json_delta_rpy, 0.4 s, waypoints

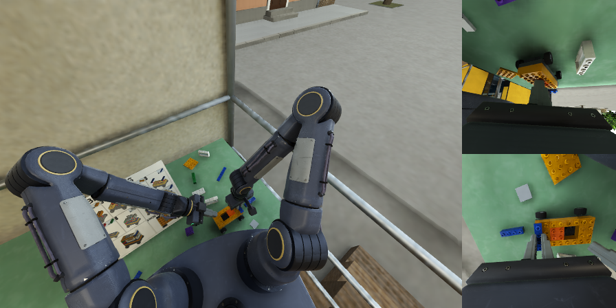R 292 -152 79, 0 0 -100, -24 97 0, 9. L 290 -36 81, -20 -68 -71, 96 -28 0, 0. Base. Camera 44 -26 804, 58 -21 -79, -34 -94 0

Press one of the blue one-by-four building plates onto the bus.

{"right": {"position": {"x": 1.3, "y": 2.3, "z": -1.7}, "grip": 0.00}, "left": {"position": {"x": 0.8, "y": 2.5, "z": -5.2}}}
